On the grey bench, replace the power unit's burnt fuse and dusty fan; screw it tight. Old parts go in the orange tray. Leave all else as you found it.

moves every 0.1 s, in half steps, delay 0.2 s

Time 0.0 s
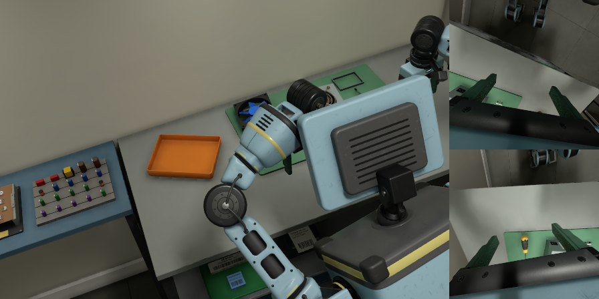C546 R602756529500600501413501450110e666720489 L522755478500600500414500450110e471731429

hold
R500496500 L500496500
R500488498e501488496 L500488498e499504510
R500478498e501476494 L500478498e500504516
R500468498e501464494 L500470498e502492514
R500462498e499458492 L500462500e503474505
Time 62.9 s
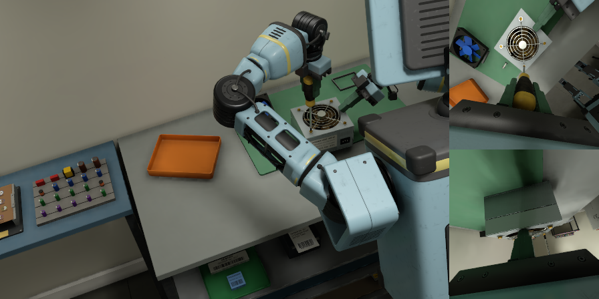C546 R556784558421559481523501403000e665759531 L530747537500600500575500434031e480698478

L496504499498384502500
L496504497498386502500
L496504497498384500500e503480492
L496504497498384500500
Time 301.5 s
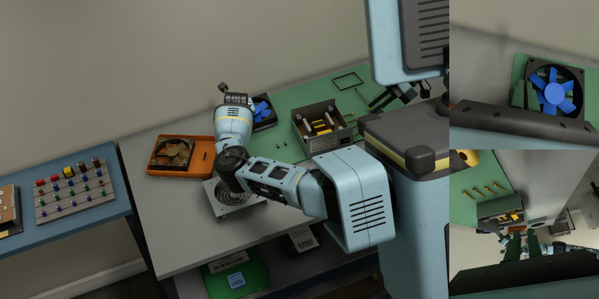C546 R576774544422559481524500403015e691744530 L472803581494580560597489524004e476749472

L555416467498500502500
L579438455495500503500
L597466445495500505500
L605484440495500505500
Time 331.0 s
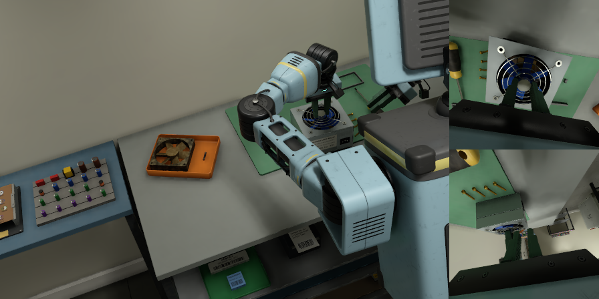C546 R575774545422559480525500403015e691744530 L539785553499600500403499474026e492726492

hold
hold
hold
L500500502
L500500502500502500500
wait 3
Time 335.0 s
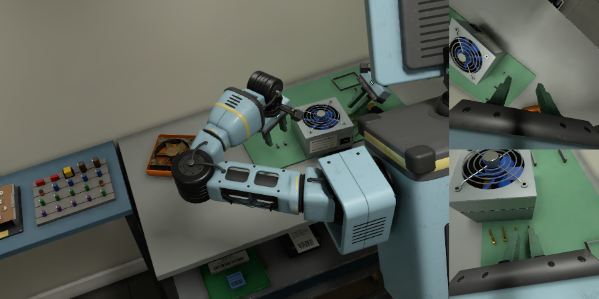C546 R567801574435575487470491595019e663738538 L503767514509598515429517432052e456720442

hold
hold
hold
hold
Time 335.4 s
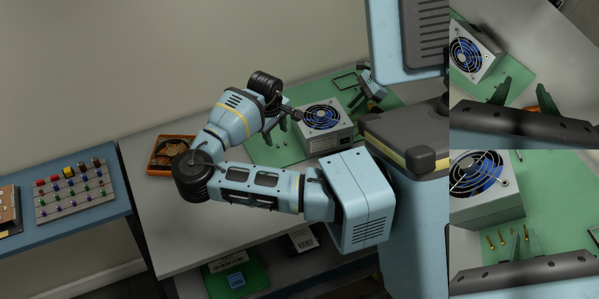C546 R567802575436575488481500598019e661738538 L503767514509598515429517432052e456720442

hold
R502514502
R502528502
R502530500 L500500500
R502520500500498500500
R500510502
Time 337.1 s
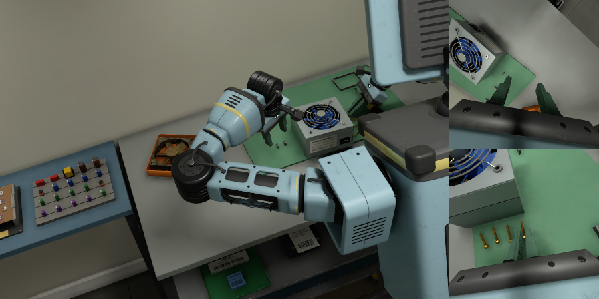C546 R567808576436575487480500598008e660742538 L503767514509598515429517432052e456720442

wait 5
R498474500
R498444498500498500500e513462508
R498426500506496501500e515450508
R497426495510490501500e513454506
R489424492516482504500
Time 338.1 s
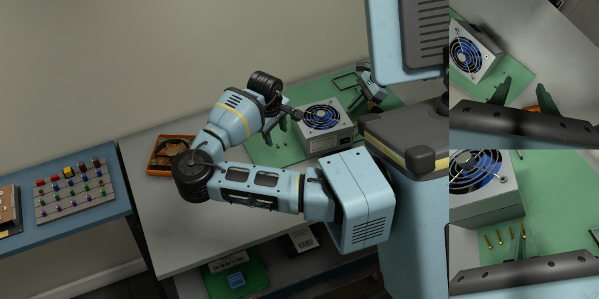C546 R567800576436575487479499598008e662735539 L503767514509598515429517432052e456720442

R484432488525472506500
R471432480545454508500
R460440470561436513500
R453460463571426514500e488486502
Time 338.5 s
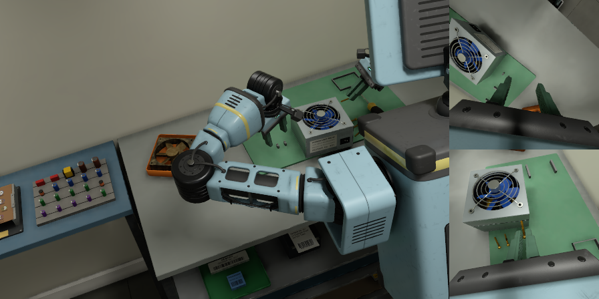C546 R565786574435575488467486594008e664729539 L503767514509598515429517432052e456720442

R449476458577420513500e484492502
R448486454579420511500e480498501
R446486452579420511500e476500501
R447486448581420510500e474494500
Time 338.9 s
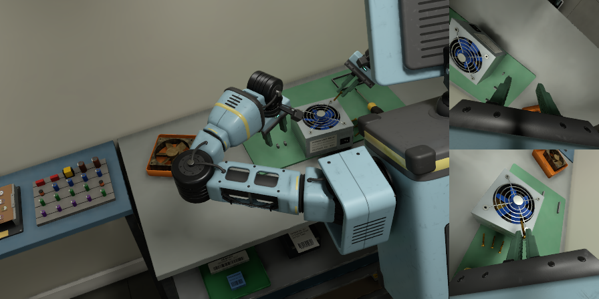C546 R554776565433574493429439536008e660726540 L503767514509598515429517432052e456720442

R448488442581420510500e472490500
R450490438582422508500
R450490436584422506500
R453492435582422504500
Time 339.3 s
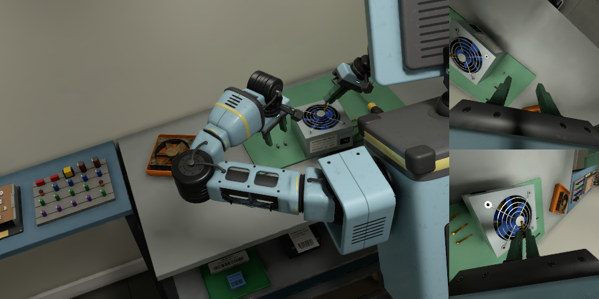C546 R543773555431572497434435463008e656724540 L503767514509598515429517432052e456720442

R459498436579428501500e460474496
R469518449563444501500
R482536469538466499500
R492530487518484501500
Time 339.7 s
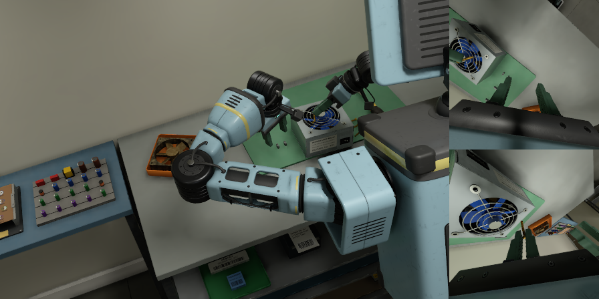C546 R533771541429570502476478406008e648720539 L503767514509598515429517432052e456720442

R499510496
hold
hold
hold
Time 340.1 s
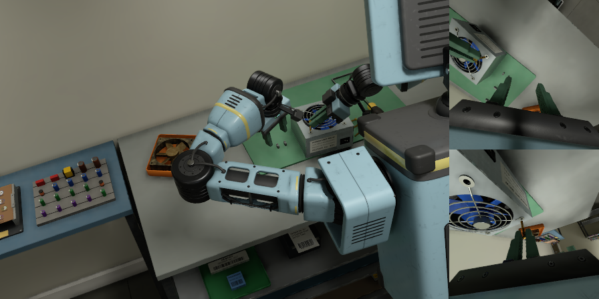C546 R530777536428570504492496400008e645722539 L503767514509598515429517432052e456720442

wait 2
R498502500497500504500
R498504498497500506500
R500508498
R500510498500500502500
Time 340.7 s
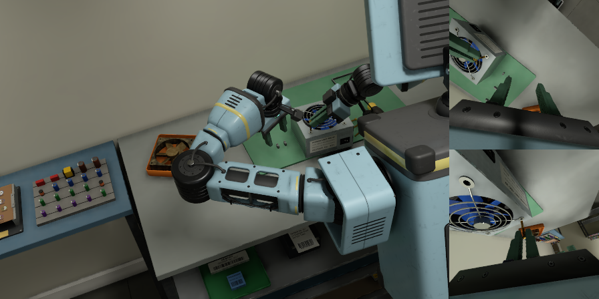C546 R530777536427568503491495401008e646723539 L503767514509598515429517432052e456720442

R500510500
R500508500
R500508500
R500508500
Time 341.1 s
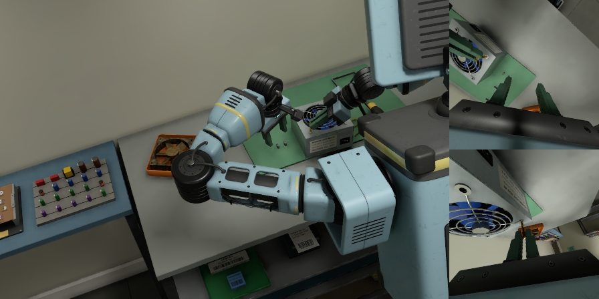C546 R530779536426567503491494401008e646725539 L503767514509598515429517432052e456720442

R500506500
hold
hold
hold
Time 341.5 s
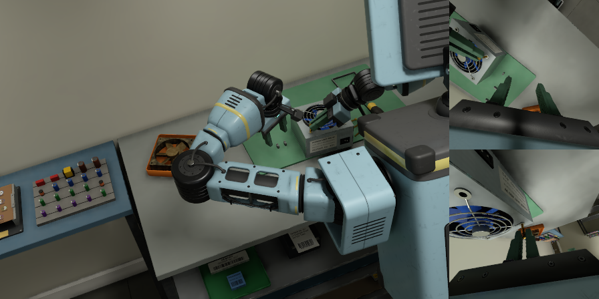C546 R530780536426567503491494401008e646725539 L503767514509598515429517432052e456720442

R500508500
R500514500
R500512500
hold
hold
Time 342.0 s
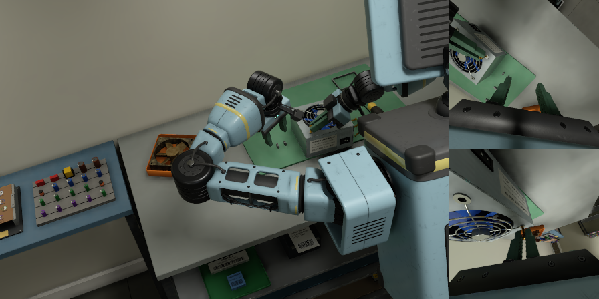C546 R530782536426568503491494401008e646726539 L503767514509598515429517432052e456720442

hold
R500500500500500500507
hold
hold
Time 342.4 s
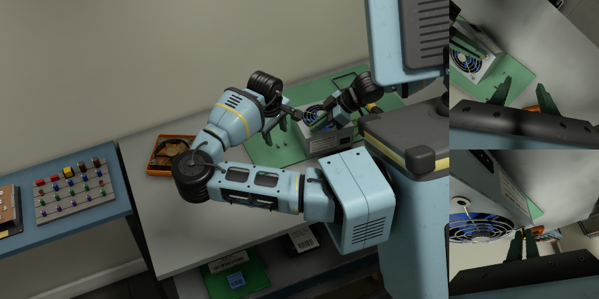C546 R530782536426568503491494401015e645727539 L503767514509598515429517432052e456720442

hold
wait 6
R504474503494504501500e506480501
R509452505484512500500
R526462516460532498500
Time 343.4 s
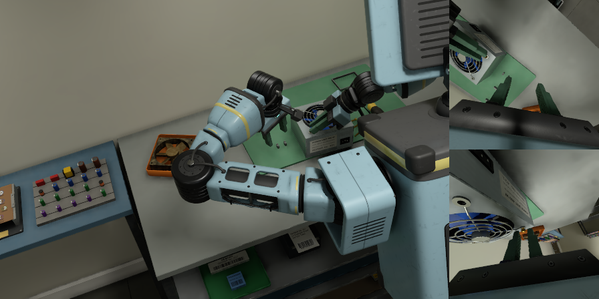C546 R531780536426567502490493401015e646725539 L503767514509598515429517432052e456720442

R543490526434552495504
R552498536420564493500e544516504
R551500538416568492500e544512502
R551502540417570490500e540510500
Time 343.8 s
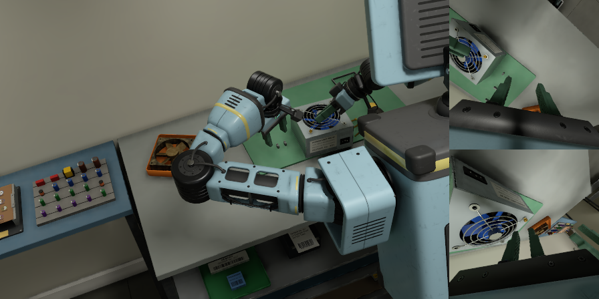C546 R539775541429570497458454422019e654725540 L503767514509598515429517432052e456720442

R551502540419568486500e536506499
R551502542419570485500
R550502544422570483500
R548500547422572481500 L500498500
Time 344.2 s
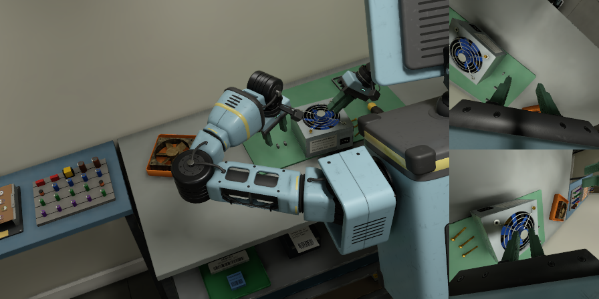C546 R549776549431572490430431482019e660727540 L503767514509598515429517432052e456720442

R548506547422572477500e512492500
R550526549425572475500e506498499
R548550549431570476500e502514498
R540584542440560479500e492536499
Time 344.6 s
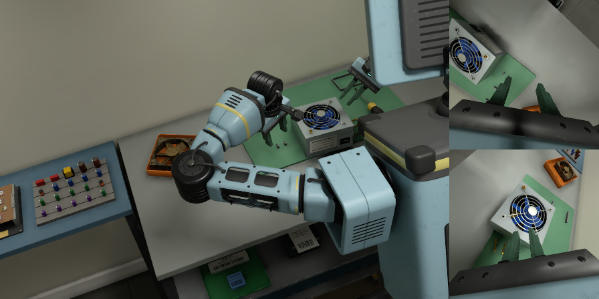C546 R559777559435574483432454558019e665727540 L503767514509598515429517432052e456720442

R530602531454544483500
R520590519471528488500
R510566512485516492500
R505538507494508497500
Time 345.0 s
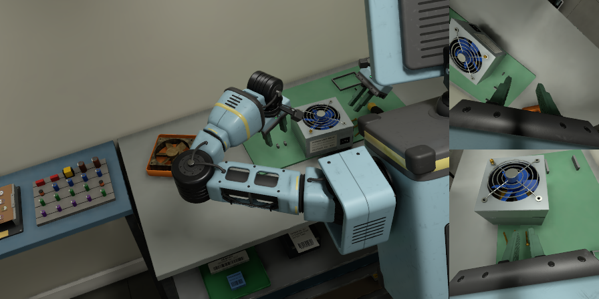C546 R568795568438575477459495591019e664734539 L503767514509598515429517432052e456720442

hold
R500500500500500500500
hold
hold
hold
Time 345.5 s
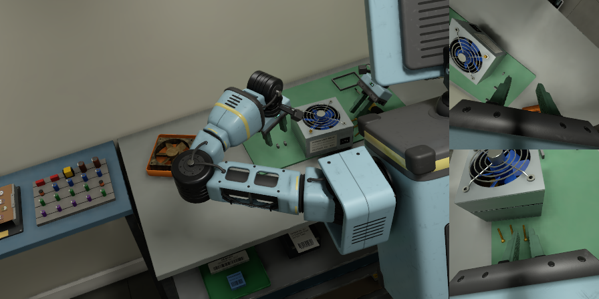C546 R569802569438575476464500593019e662739538 L503767514509598515429517432052e456720442

hold
R502514500
R504528501500502500500
R502528498
R502518500
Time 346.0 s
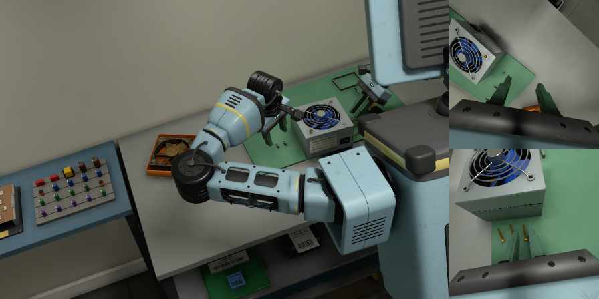C546 R569804569439575476464500593019e662741538 L503767514509598515429517432052e456720442

R500510500
R500504500
hold
hold
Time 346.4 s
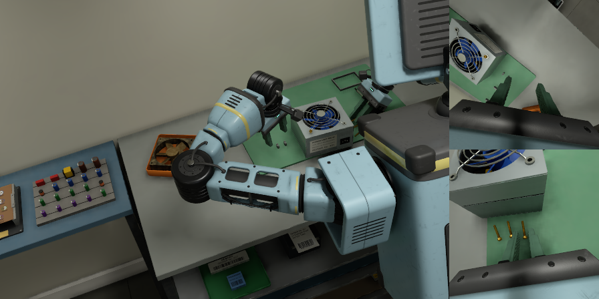C546 R569808569438575477465500594019e661742537 L503767514509598515429517432052e456720442

hold
R500502500500500500489
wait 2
R500502498500500498497
hold
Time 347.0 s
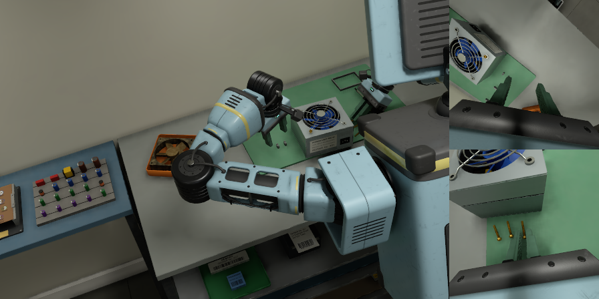C546 R569808569438575477465500594009e662742537 L503767514509598515429517432052e456720442

hold
hold
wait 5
R500474500500498500500
R498446500e511464506
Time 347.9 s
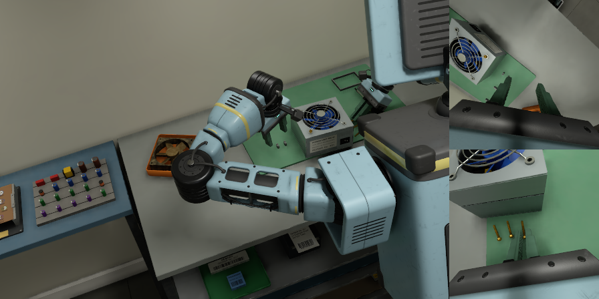C546 R569808569439576477465500594008e662742537 L503767514509598515429517432052e456720442

R498426502504496503500e513452508
R498426502510492503500
R495426503518484505500
R491428505525474508500
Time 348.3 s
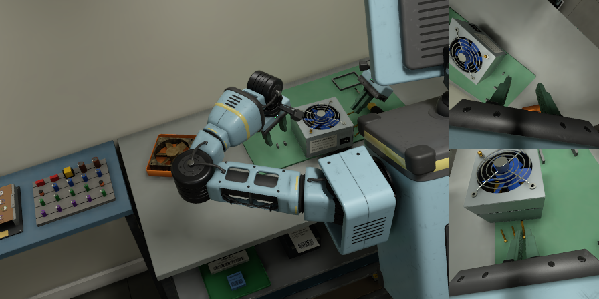C546 R569794569438575478462496592008e664734539 L503766514509598516429517432052e456720442

R484430510542456514500
R478440513558442520500
R474458512569432524500e492494503
R472476512574426523500e490502501
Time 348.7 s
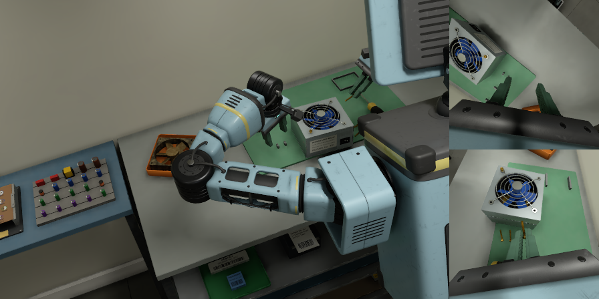C546 R566780571438576482442471576008e665729539 L503767514509598515429517432052e456720442

R470484510578424521500e488508500
R471488506580424519500e490510499
R472488500583426516500e492508499
R472488498583426514500e494508499
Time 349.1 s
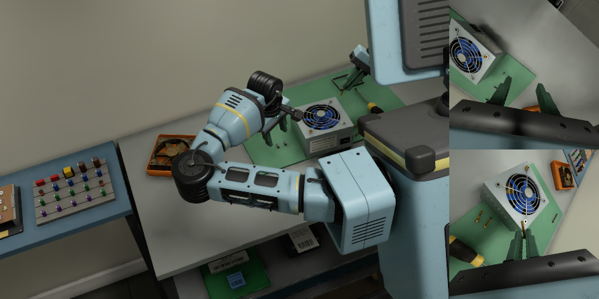C546 R560775573434574489425434509008e663729540 L503767514509598515429517432052e456720442

R473490492583426512500e496506501
R475490490583428510500e500504500
R477492489584428506500e498502500
R480498487580432503500e498504500
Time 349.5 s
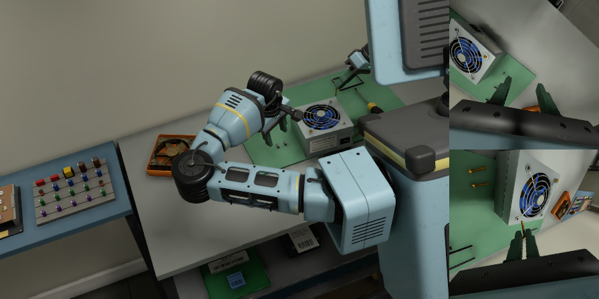C546 R554772572430572497449448432008e661731539 L503767514509598515429517432052e456720442

R485520490560450503500e500516498
R493536495538468501500e500520498
R496530497518486501500
hold
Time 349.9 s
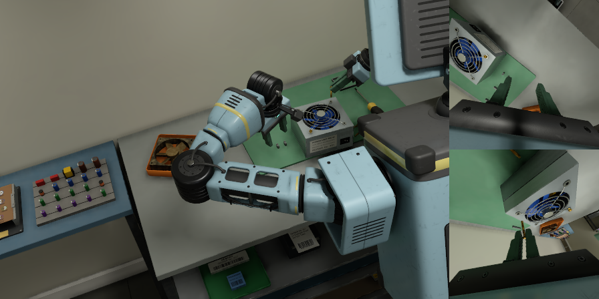C546 R550774570428570504487493401008e661732539 L503767514509598515429517432052e456720442

R500498500500500500500
hold
hold
R500500500
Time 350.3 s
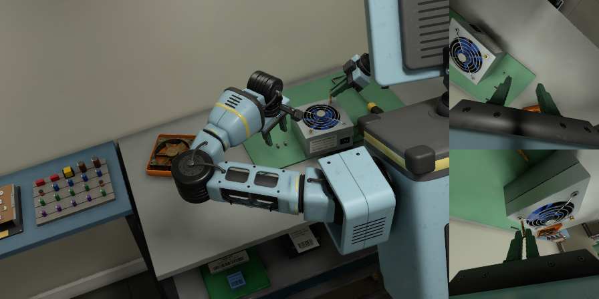C546 R550777569428570505491498400008e661734539 L503767514509598515429517432052e456720442

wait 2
R502504502
R503508507500500502500
R503510505
R502510500
R500508500
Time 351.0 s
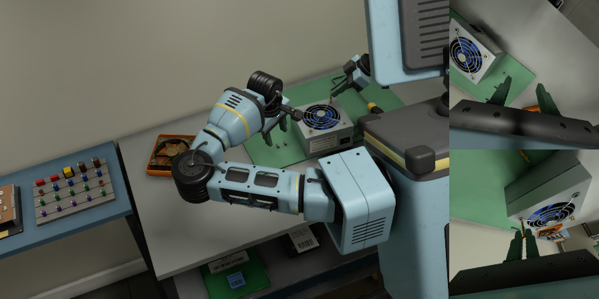C546 R550777570428569505491497400008e661735539 L503767514509598515429517432052e456720442

R500508500
R498508500
R500510500
R500506500
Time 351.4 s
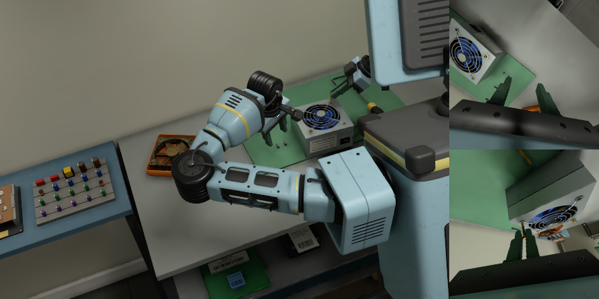C546 R551779570428569505491497400008e661736539 L503767514509598515429517432052e456720442

hold
hold
R500508500
R500518500
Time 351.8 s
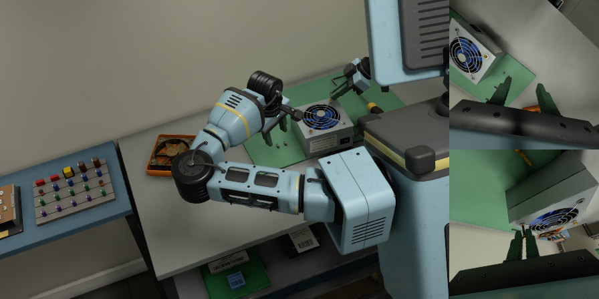C546 R551780570428569505491497400008e661737539 L503767514509598515429517432052e456720442

hold
R500504500
hold
hold
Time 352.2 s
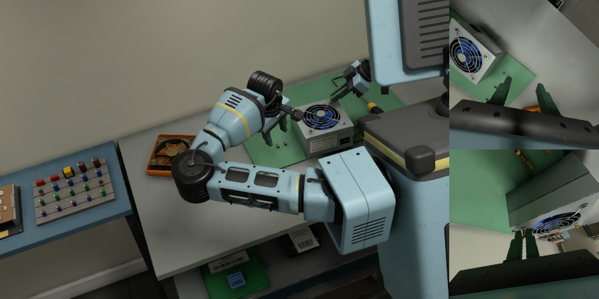C546 R551783570428569505491497400008e661738538 L503767514509598515429517432052e456720442

R500500500500500500507
hold
hold
hold
hold
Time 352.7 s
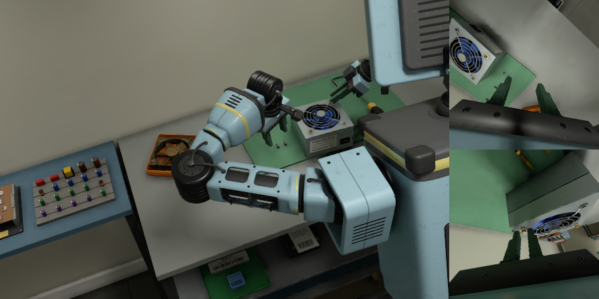C546 R551783570428569505491497400015e661738538 L503767514509598515429517432052e456720442

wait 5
R502474498494504501500
R507452495482514499500
R518462490454534496500
R525488483428554494504e512482502
R529500482414566492500e514486500
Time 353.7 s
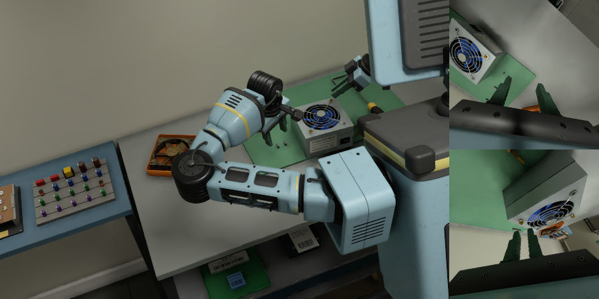C546 R552776569428569503483487402015e662736539 L503767514509598515429517432052e456720442

R529500482413568488500e514488500
R529502484413568484500e510490501
R528500486414572482500e508488501
R528498488416572478500e506482501
